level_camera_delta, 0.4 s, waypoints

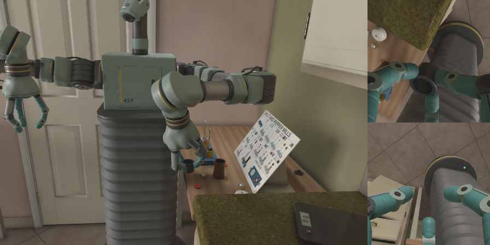R -464 281 738, 0 100 0, 21 0 98, 43, tips 0 -30 147, 26 14 146, -26 15 146. L 23 346 651, 18 93 33, -45 38 -81, 28, tips 0 17 143, 23 -9 146, -23 -8 146. Base. Camera 605, 1 33 95, 100 -4 0

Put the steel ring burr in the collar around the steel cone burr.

R502500500500500500501t500500500i501500500m499500500 L502500500500500500485t500500500i488503496m512502496 B470482556
